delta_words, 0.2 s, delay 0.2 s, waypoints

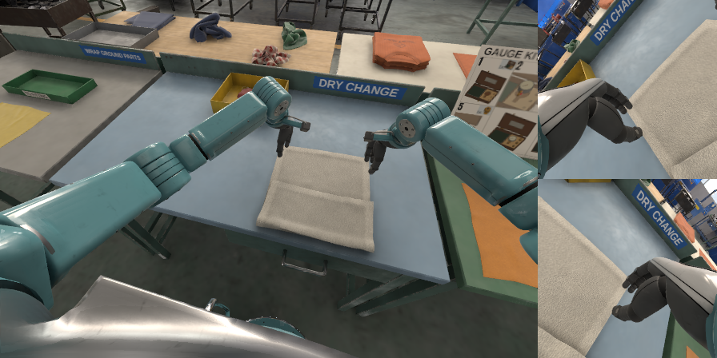R 297 486 424, -5 98 -17, 20 18 96, 40, tips 15 19 124, 21 74 126, 4 74 125. L 43 486 489, -5 98 -17, -31 -18 -93, 40, tips 15 -19 124, 21 -74 125, 4 -74 125. Base. Head 15 53. Camera 1395, 0 80 60, 100 0 0

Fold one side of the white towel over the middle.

R right 10 down 30 away 40 tipaway 11 cw 3 tipright 3t500500500i500501500m500500500 L right 5 down 30 away 35 tipaway 11 ccw 3 tipright 3 open 1t500500500i501499500m500499500 B500500500 E499500
